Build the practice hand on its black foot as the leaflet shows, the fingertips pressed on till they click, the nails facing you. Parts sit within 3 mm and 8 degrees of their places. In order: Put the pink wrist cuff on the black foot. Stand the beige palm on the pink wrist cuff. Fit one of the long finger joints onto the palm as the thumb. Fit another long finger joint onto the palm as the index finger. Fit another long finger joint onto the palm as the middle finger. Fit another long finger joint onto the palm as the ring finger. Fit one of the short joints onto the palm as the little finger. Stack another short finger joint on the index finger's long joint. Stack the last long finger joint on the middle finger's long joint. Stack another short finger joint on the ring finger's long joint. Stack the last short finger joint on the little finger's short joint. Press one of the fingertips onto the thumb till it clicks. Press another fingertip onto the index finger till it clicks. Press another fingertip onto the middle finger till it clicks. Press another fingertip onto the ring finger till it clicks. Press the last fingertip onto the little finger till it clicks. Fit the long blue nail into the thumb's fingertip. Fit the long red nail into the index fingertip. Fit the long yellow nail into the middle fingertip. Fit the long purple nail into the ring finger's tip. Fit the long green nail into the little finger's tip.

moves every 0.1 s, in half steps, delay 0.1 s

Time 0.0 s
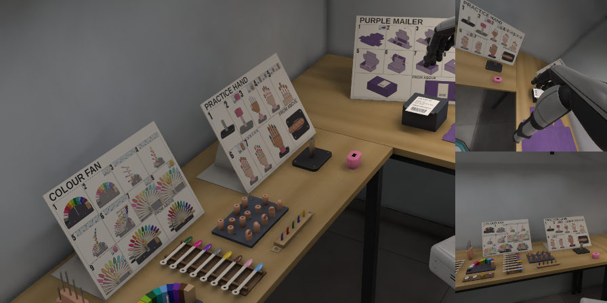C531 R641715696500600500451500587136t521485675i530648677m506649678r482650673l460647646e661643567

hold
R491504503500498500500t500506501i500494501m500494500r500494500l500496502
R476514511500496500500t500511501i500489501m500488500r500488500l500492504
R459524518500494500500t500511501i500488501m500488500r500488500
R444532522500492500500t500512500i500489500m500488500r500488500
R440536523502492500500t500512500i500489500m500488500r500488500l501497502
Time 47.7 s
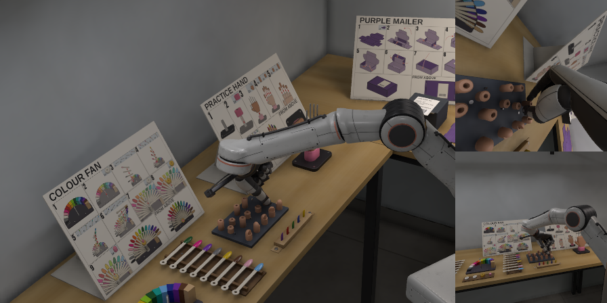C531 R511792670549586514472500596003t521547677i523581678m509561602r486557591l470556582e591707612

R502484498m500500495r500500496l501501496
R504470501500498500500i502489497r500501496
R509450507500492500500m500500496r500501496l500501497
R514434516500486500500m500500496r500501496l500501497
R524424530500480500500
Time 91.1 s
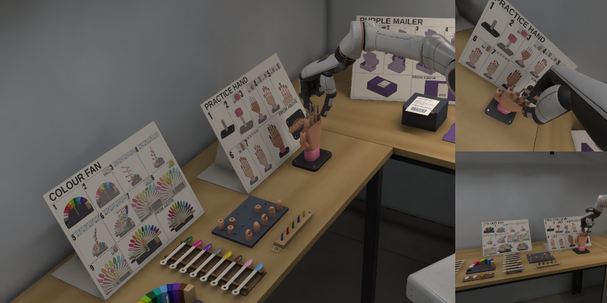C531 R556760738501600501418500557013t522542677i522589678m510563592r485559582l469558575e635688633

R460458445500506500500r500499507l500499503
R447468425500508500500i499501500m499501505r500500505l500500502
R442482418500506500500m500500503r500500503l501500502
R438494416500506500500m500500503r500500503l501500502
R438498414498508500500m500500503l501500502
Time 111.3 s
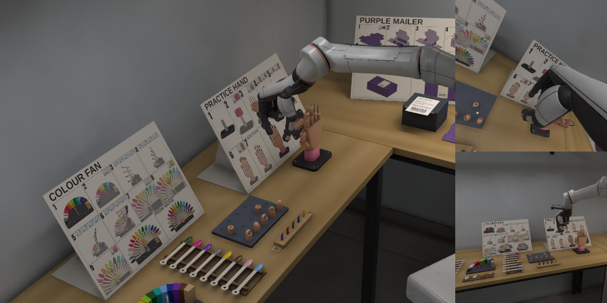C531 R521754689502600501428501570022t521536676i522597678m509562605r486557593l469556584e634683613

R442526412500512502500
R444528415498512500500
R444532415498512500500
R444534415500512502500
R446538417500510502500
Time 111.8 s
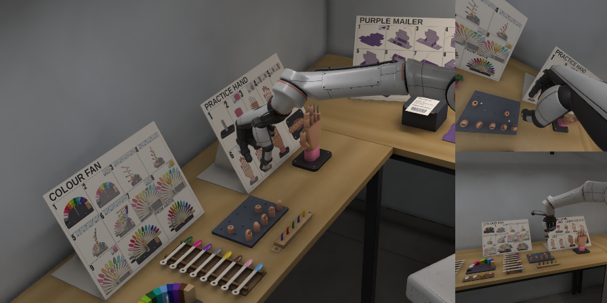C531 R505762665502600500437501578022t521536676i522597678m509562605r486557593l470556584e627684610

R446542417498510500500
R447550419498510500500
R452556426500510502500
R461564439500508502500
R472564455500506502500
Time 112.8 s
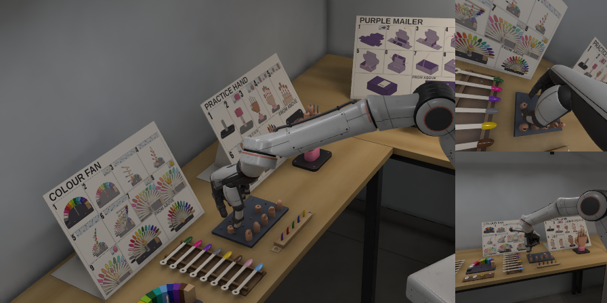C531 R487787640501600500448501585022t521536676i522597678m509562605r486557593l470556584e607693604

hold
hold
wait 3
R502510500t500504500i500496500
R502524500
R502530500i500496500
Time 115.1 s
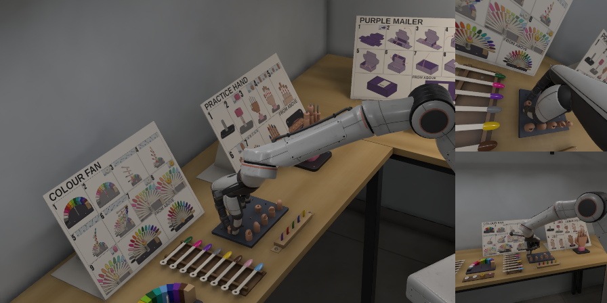C531 R487794640501600500448501586004t522547676i523582678m509562602r486557591l470556582e605694604

Rm500500495r500500496l500501497
R502496500r500501496l500501497
R502484500
R504468503m500501498r500502498
R509446509500496500500
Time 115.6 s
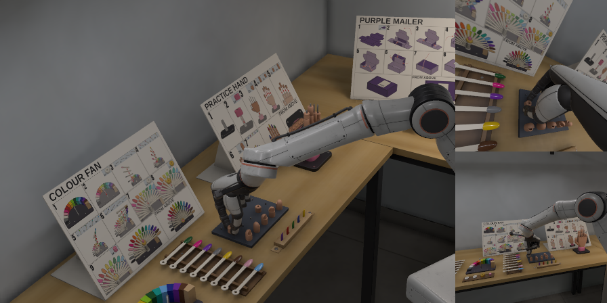C531 R487793640501600500448501586004t521547676i522582678m509562596r486558585l470558577e605694604

R517432521500494500500
R529424537500494500500i501496499
R539424552500492500500
R545430563500490500500l500500499
R550434568500490500500t500505499i500495499m500500499r499500499
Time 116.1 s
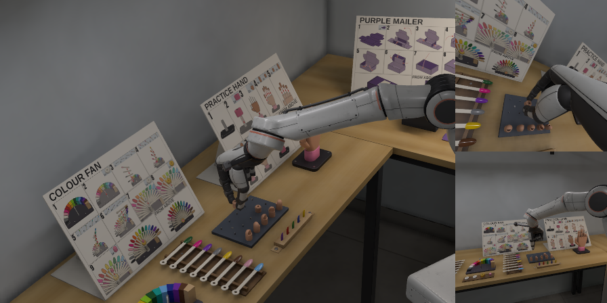C531 R492776648500600500444500583004t521547676i523582678m509563595r486559585l470558577e615689606

R552440571500492500500t501506498i501494498m500500498r499501498l500501498
R554444573500492498500t501507498i501493498m500500496r500501497l501501497
R553448575500490498500t501508498i501492497m500501496r500501497l501501497
R555450577500488500500t501509498i501492497r500501497l500501498
R557456579500488500500m500501498
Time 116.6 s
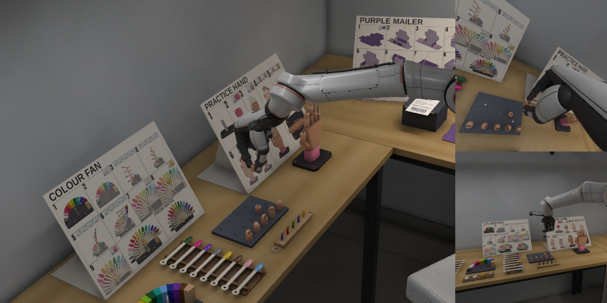C531 R506761667501600500436501577004t522547676i523581678m510563591r486560582l469559574e627684609

R557458577500490500500l500500499
R559460580500490500500
R559462580500490500500
R558466582502490500500
R558466582502490500500
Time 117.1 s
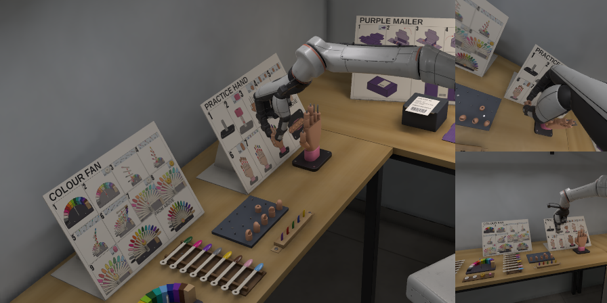C531 R521750689501600499428501570004t522548676i523581678m510564590r486560580l469559573e634683613

R560468582500490500500
R560472582500492500500
R560476582500492500500
R560482582500490500500
R562486584502490500500
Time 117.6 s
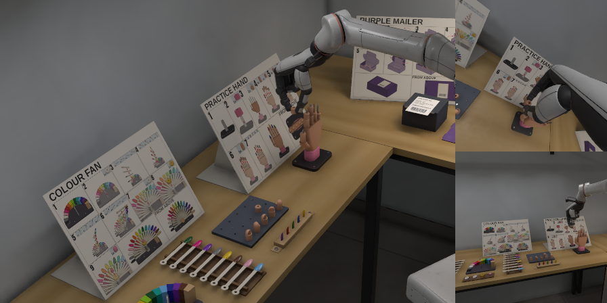C531 R537742711500600499422501563004t522548676i523581678m510564590r486560580l469559572e636684619

R560494582502492500500
R554508573500494500500
R544522559500496500500
R525528532
R511526510502500498500
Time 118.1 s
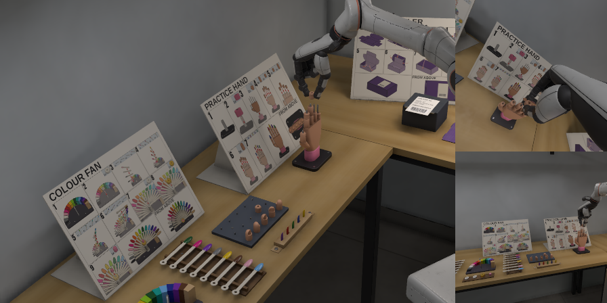C531 R551743732500600499418501557004t522548676i523581678m510564590r486560580l469559572e635687630

R502516498
Rt501505499i501495499r500501499
Rt500503499i500497499m500499501r500500501l501500501
Rm500499503r500499502l501499502
R502498500500498500500m499499504r500499503l501499503
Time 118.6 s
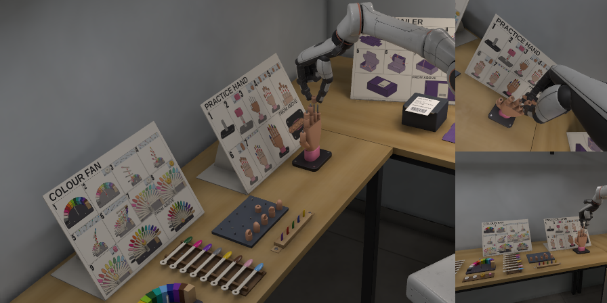C531 R553747733501600500418501557004t522547676i523582678m510564590r486561580l469559573e635687630

Rr500499503
hold
hold
R502502498500500502500m500499502l501499501
R502506498
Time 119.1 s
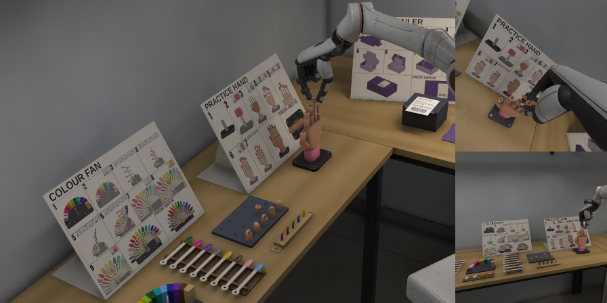C531 R553747734501600500417501556004t522547676i522582678m509563593r486559584l469558576e635687631

R502512498
R500518498
R500526498
R502530498502500500500
R502524498
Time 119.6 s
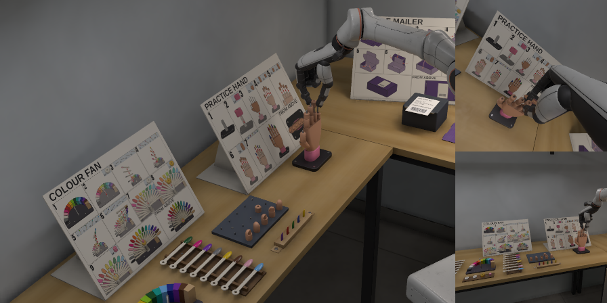C531 R553751733500600500417500556004t522547676i522582678m509562595r486559584l470557576e635687631

R502516498
hold
hold
hold
hold
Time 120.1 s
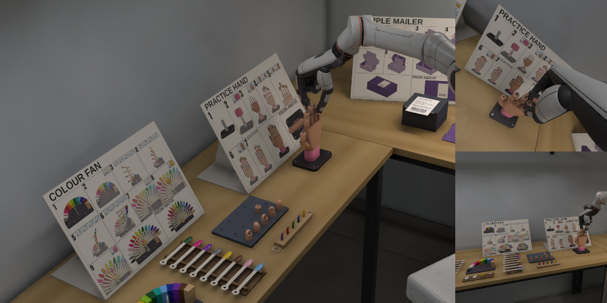C531 R553756733500600500417500556004t522547676i522582678m509562595r486559584l470557576e636687630

Rt500502500i500498500
Rt500499500i500499500
Ri500501500
Rt500498500i500502500
R502496500t500498500i500503500
R502494500t500497500i499503500
R500478498t500492500i499510500m500500503r500499503l500499502
R497462491500498500500t500492500i499512500m500498505l500499506
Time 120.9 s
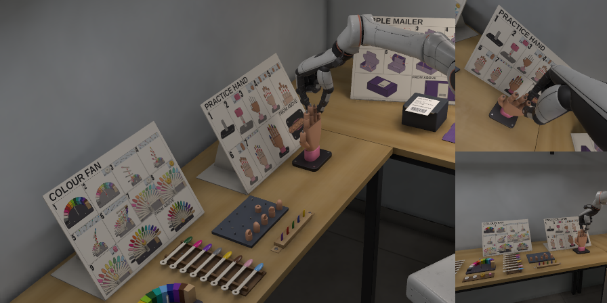C531 R553755734500600500417500556009t521544676i522585678m509562595r486559584l470557576e636687630

R483458467500494500500m500498506
R466466442500490500500m500499505r500500503l501499505
R453482424500488500500l501500503
R448496415500486500500m500501503r500500503
R446512413498484500500r500500503l500500501
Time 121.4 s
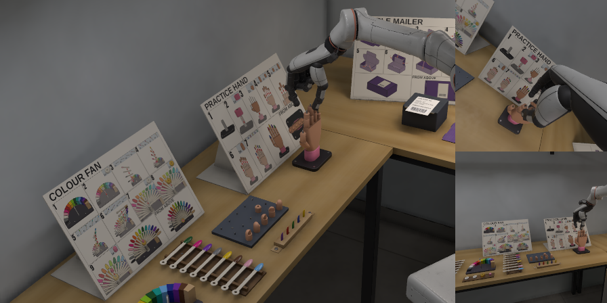C531 R544747720500600501413500549021t521536676i522597678m509560603r486558589l470556583e636685625

R446518413498484500500m500501502
R448524415498484502500r500500503
R450526416500484502500r500499502
R450532418498482502500
R450534418498482502500
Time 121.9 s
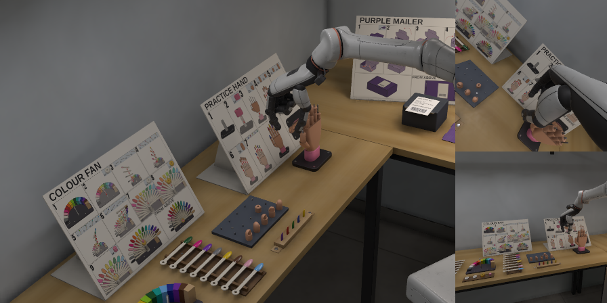C531 R529754697501600501406500535022t521536676i522597678m509561605r486558593l469555584e636683618

R451538422500484502500
R451540420500484502500
R453546422498482502500
R454552426498484502500
R458558431498486502500
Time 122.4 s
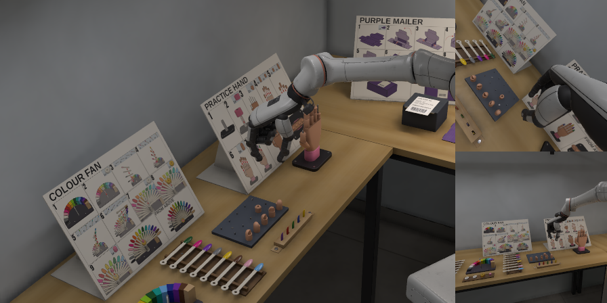C531 R515766676501600501402501519022t521536676i522597678m509561605r486557593l469555584e632684616

R461564435500486502500
R469568449500488502500
R481564467498490502500
R492550483498494502500
R499534496500498502500
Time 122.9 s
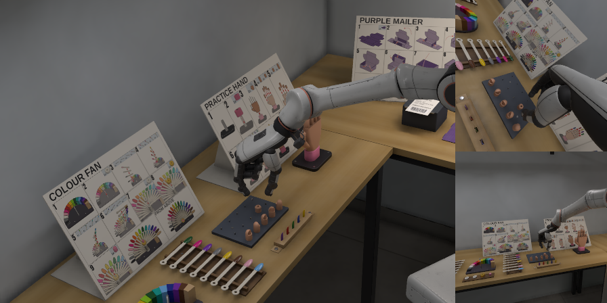C531 R506784661501600500400501507022t521536676i522597678m509561605r486557593l469555584e624686616

R502516500
hold
hold
hold
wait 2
R502510500t500504500i500495500
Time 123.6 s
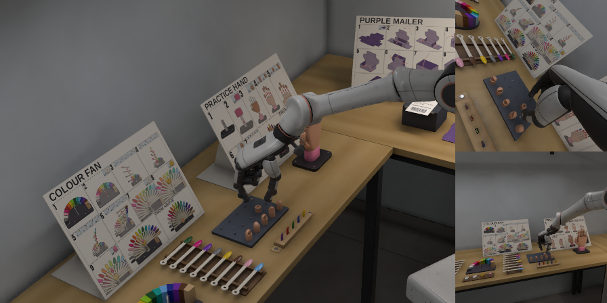C531 R506787661501600500400501507022t521536676i522597678m509561605r486557593l469555584e624687617

R502524500
R502530500498498500500i500495500
R502528500t500503500i500495500
R502520500t500503500i500495500
R502512500t500503500i500495500
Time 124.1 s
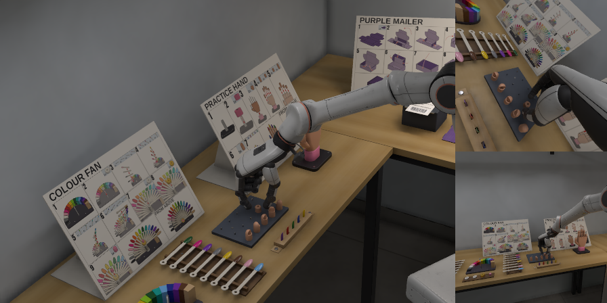C531 R506793662501600499400501506014t521541676i522591678m509561605r486557593l469555584e621688618

Rt500503500i500494500
Rt500503500i500495500
Rt500503500i501494500
Rt500504500i501494500
Rt500504500i501494500
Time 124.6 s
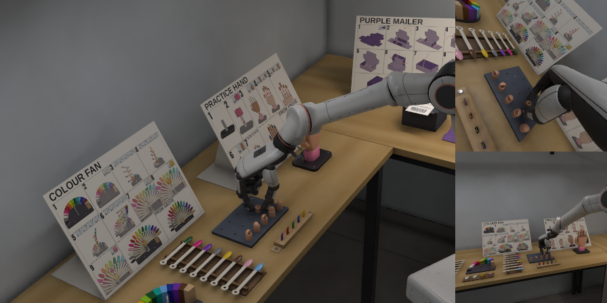C531 R506794662501600499400501507006t522545676i523583679m509561605r486557593l469555584e621688619

Rt500501500i500498499
R504496499t500504499i500495498m500500499r500500499l501500499
R504484499t501508497i501492496m500500495r500500496l501501496
R504466501500502500500t501510497i502491497
R509444509500506500500t501510497i502490497m500500495r500500496l501501496
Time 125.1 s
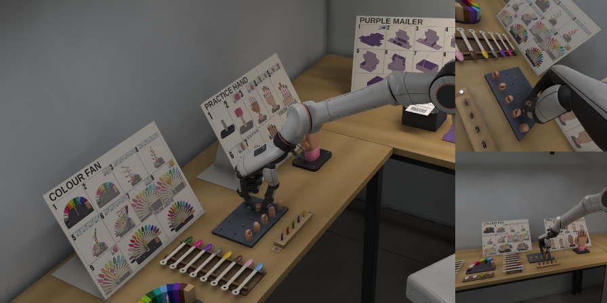C531 R506792662501600499400501507004t521546676i523580678m509562602r486557591l470556582e621688618

R515426520502508500500m500500495r499500496l501501497
R527416536500510500500r499500496l501501497
R535416550500512500500m500500496r500501496l500501497
R541422563500512500500m500500496r500501496l500501497
R546426568500514498500
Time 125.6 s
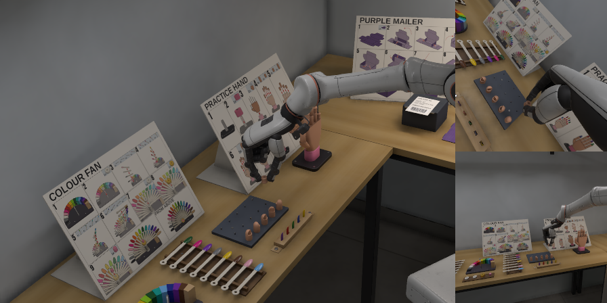C531 R512772671500600500401500516003t521547676i523580678m509562596r486558585l470558577e629685616

R550434572500514498500m500500496r500501496l500501497
R549438574500514498500
R551442576500516498500t502510498i501491497m500501497r499501497l500501497
R553444579500516498500m500502498r499502498
R555448581500516498500
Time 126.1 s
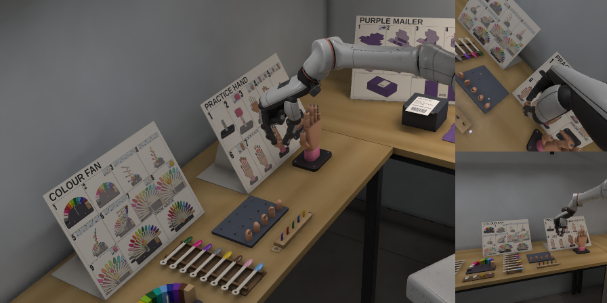C531 R525756691500600499405500530004t521547676i523580678m509563590r486559580l469559573e634683617

R555454581500516498500
R557458581502516498500
R556462583502516500500
R556468585500514500500
R560474588500514498500
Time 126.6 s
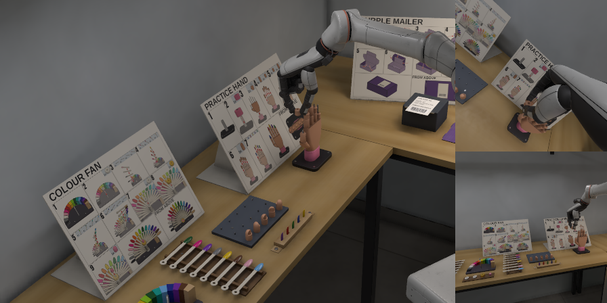C531 R540744713500600499410500544004t522547676i523580678m509564590r486560579l469559572e636684622

R560482588502514498500
R558494586502514498500
R550518572500512500500
R536538554502508500500
R522540530502506498500
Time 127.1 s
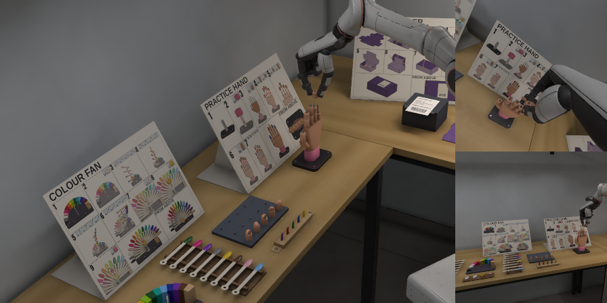C531 R554744736500600499416501554004t522547676i523580678m509564590r486560579l469559572e635688633

R509532509
R502516498
hold
hold
hold
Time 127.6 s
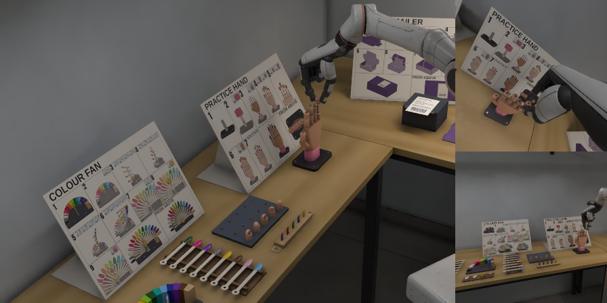C531 R556750738501600499417501556004t522547676i523580678m509564590r486560579l469559572e635689634

hold
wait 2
R502500498501500504500
R502504498503500509500
R502510500
R502518500
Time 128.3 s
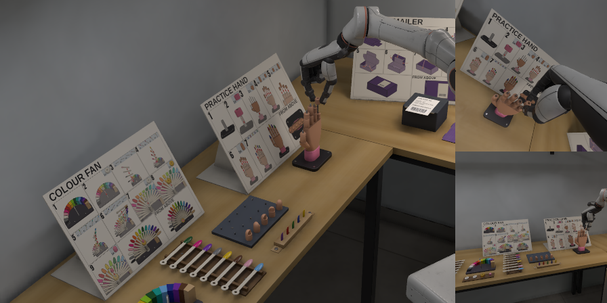C531 R556751738497600501417497556004t522547676i523580678m509564590r486560579l469559572e636688633

R502526498
R502530498
R500524498
R500516498
R500508498
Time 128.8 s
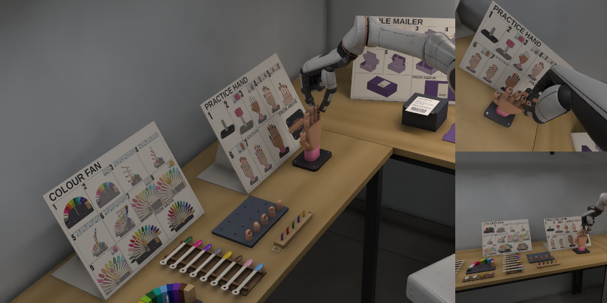C531 R556758738497600500417497556004t522547676i523580678m509564590r486560579l469559572e636688633

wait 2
R502498498t501508498i501493498r500501500
Rt500503499i500498499
Rt500499500i500501500r500499500
R502496500t500498500i500501500r500499500
Rt500498500i500502500
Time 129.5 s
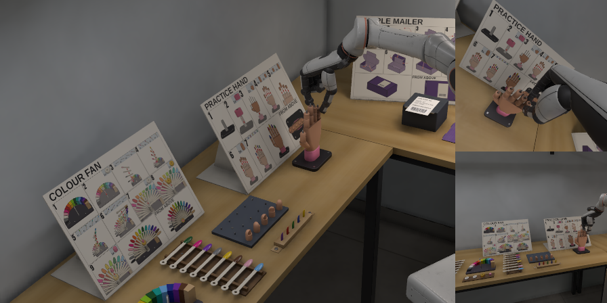C531 R556758738497600500417497556006t522545677i523581678m509564590r486560579l469559572e636688633

R502494498t500498500i499502500
R501478496t500495500i499507500m500499502r500500502l500499502
R497458491t500490500i499514500m500501505r500497504l501496504
R487448468500498500500t500492500i499513500m500500507r500498508l500499506
R474452442502496498500t500496500m500496508r500499506l502497506
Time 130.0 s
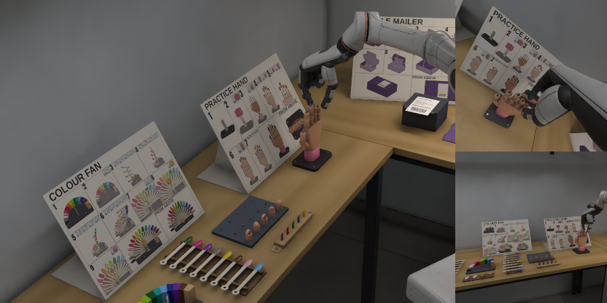C531 R554751735497600500417497555022t521536677i522594678m510564594r486557584l469556576e637687631

R462466419505496497500m499498509r500500504l501499508
R453484406505496497500r500500503
R454502404503496496500m499501505r500500503
R454510402503496496500r500500503l500500502
R454516402503494496500m500500502r500500503
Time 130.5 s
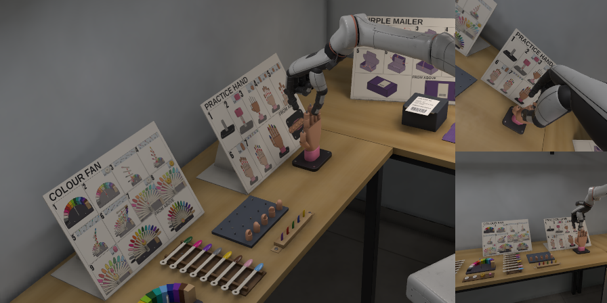C531 R543748714500600504415498553023t521535677i522597678m509562604r486557590l470555584e639683619

R456518404505494497500r500500503
R455524406505494497500
R455528406503494496500
R455532406502494498500m500500501
R457534409502494498500
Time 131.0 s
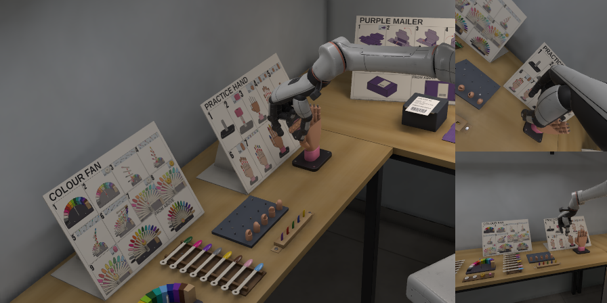C531 R530755688503600509412499548023t521535677i522597678m509562605r486557593l469555584e642681610

R459536411503494496500
R457540411505496497500
R459544413504496499500
R461550413502494498500
R462556417502494498500
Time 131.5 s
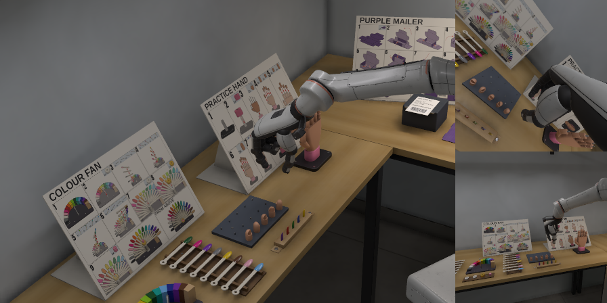C531 R518766664506599513410499544023t521535677i522597678m509561605r486557593l469555584e640681606

R463560424502496498500
R471564437500496498500
R481564455500496500500
R490554474500498500500
R497536491
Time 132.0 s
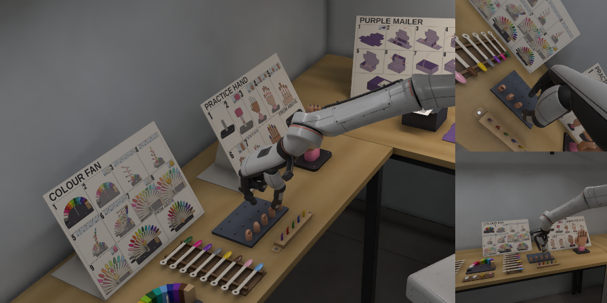C531 R510785647508598516409501541023t521535677i522597678m509561605r486557593l469555584e631683605

R500516498
hold
hold
hold
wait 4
R502510500t500505500i500495500
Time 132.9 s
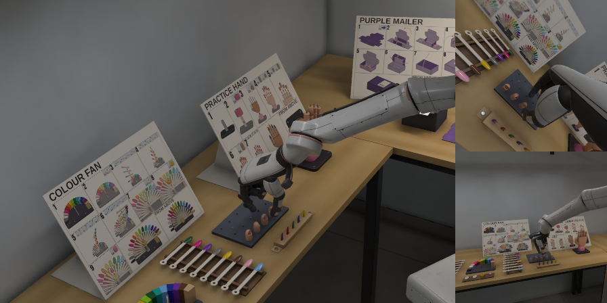C531 R510787647508598516409501541023t521535677i522597678m509561605r486557593l469555584e630683605

R502522502
R502530502t500505500i500494500
R502526500t500504500i500494500
R502518500t500504500i500494500
R502510500t500504500i500494500
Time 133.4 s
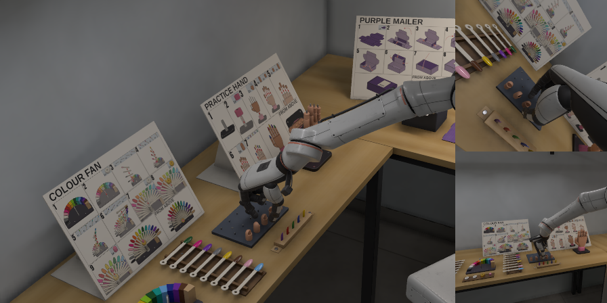C531 R510793647508598516409501541014t522541677i522591678m509561605r486557593l469555584e628684606

Rt500504500i501494500
Rt500504500i501494500
Rt500504500i501494500
Rt499505500i500494500
Rt500503499i500495498m500500499
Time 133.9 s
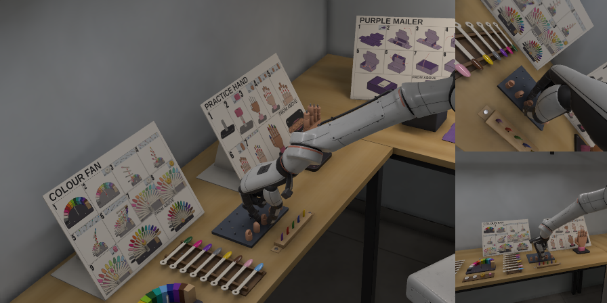C531 R510794647508598516409501541004t522546677i523582679m509562605r486557593l469555584e627684606

Rt500509497i501491496m500500496r500500497l501501497
Rt502515495i503486494m500499495r500500496l501501496
Rm500500495r500500496
R502490500t501515495i502486495m500500495r500500496l501501496
R502478500m500500495r500500496
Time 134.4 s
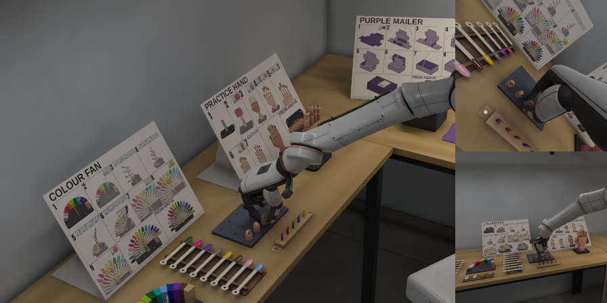C531 R510794647508598516409501541002t521548676i523581678m509561601r486557589l470556581e627684606

R507456507m500500496r500501496l501501497
R513436520t502514496m500500496r500501496l500501497
R520426539m500500496r499501496l500501497
R529428561
R535434576m500500496r499501497l500501497
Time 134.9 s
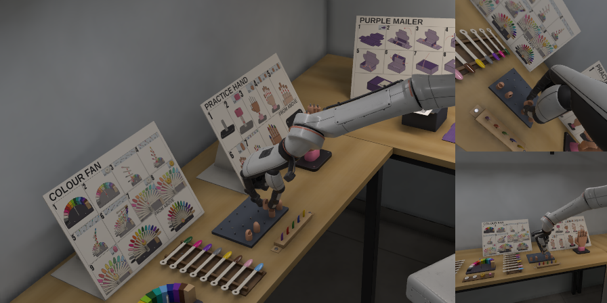C531 R512782652507598516409500541002t522548676i523581678m509562594r486558584l470558576e633682606

R538442583
R541448587500502500500m500501497r500502498l500501498
R541456589
R543460591
R545464594500502498500m500501499r499502499
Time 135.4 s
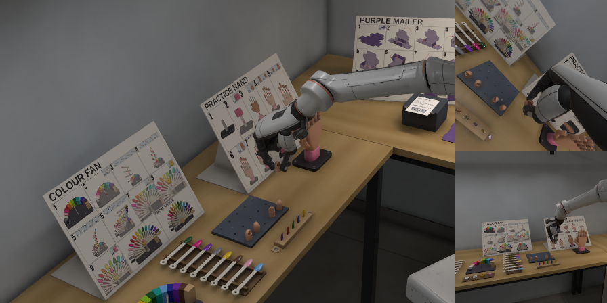C531 R522767674507599515409500541003t522548676i523581678m509563590r486560580l469559573e639681608

R545466594
R545472594502502500500
R544476596502502500500
R546480598
R545488592
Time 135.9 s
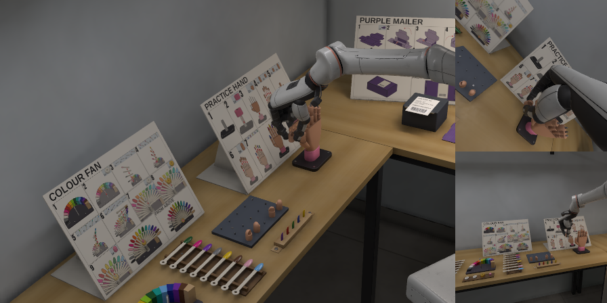C531 R535758703508599515409501542003t522548676i523581678m509564589r485561580l469559573e637683616

R540498583502502500500
R529508561
R516520531
R507520509502502498500
hold
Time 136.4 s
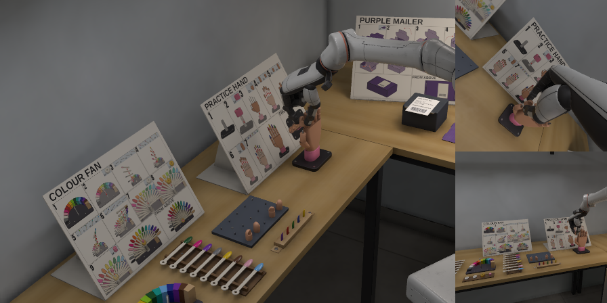C531 R542760719508599515410501543003t522548676i523581678m509564589r485561580l469559573e636684622

hold
R502498498
hold
R502498498
hold
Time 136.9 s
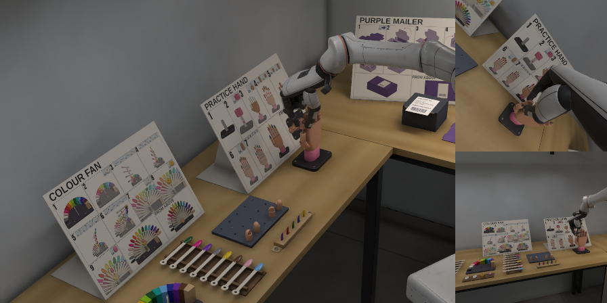C531 R542761719509598515410501544003t522548676i523581678m509564589r485561580l469559573e635684622

hold
hold
R502502498502492502500
R505506497501486504500
R504508499501490504500
R502508498
